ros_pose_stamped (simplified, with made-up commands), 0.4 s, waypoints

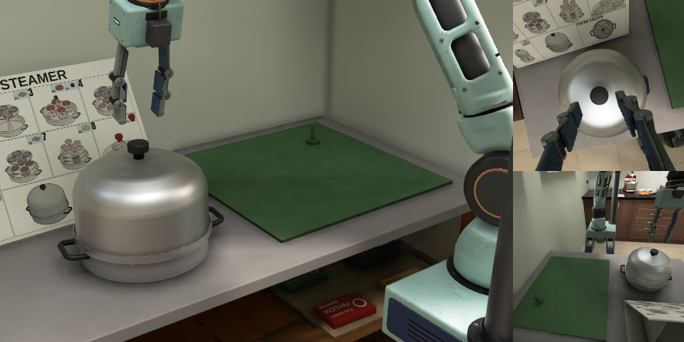R 500 332 274, 26 1 -97, 1 -100 -1, 56. Base. Camera -507 824 636, 75 -54 -40, -58 -81 0
pose: {position: {x: 0.5003, y: 0.3324, z: 0.2741}, orientation: {x: -0.992, y: -0.003, z: -0.129, w: 0.003}}
gripper: {position: 0.0557}
base: {forward: 0.0000, left: 0.0000, turn_left: 0.000}

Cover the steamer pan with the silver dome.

finished: true
